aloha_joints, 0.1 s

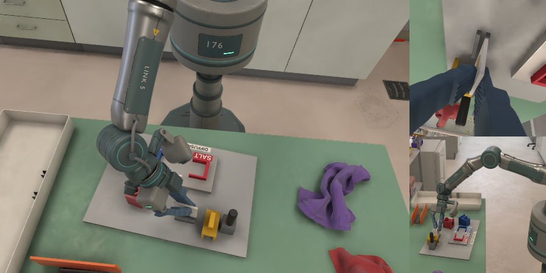R joints 21 69 66 -139 -54 59, 714 -128 77, 17 50 -85, -95 31 -1, 4. Torso joints 313. Camera 970 -149 760, -56 9 -83, 6 100 7
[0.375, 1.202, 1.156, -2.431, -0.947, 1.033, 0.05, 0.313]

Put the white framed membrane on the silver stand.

[0.382, 1.115, 1.316, -2.350, -0.837, 1.069, 0.02, 0.313]
